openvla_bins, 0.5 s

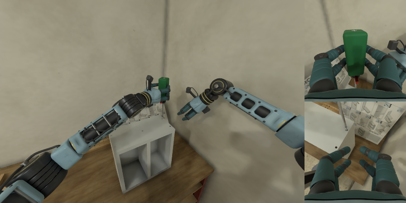R 163 67 603, -51 55 66, 55 -37 75, 20, tips 18 -18 131, 19 18 131, -19 18 131, -19 -19 131. L 55 -60 571, 59 -35 73, 80 29 -52, 35, tips 19 24 129, 19 -27 131, -19 -26 131, -19 25 131. Base. Head -1 27. Camera 681, 0 -89 -45

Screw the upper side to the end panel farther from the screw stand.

128 128 128 128 128 128 44 128 128 128 128 128 128 128 128 128 128 128 128 128 130 130 128 128 128 46 128 128 128 128 128 128 128 128 128 128 128 128 128 128 128 128 128
